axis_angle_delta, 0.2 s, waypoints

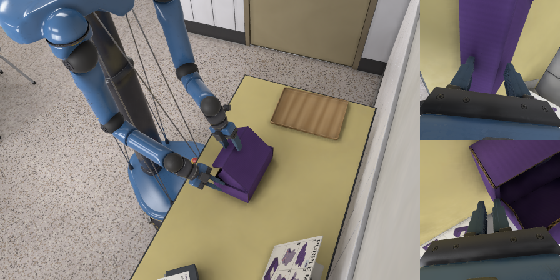R 531 -149 850, 69 31 -66, -9 93 35, 16. L 505 -6 942, 34 3 -94, 93 9 35, 57. Base. Camera 1037 -682 2189, -41 42 -81, 81 57 -11

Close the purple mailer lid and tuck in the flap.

right position: -0.1 0.1 -0.5; rotation: -0.59 0.80 0.14 0.8; gripper: 1.6
left position: 0.4 0.0 -3.5; rotation: 0.12 -0.99 0.01 2.6; gripper: 5.6
base: 0.1 0.0 0.0
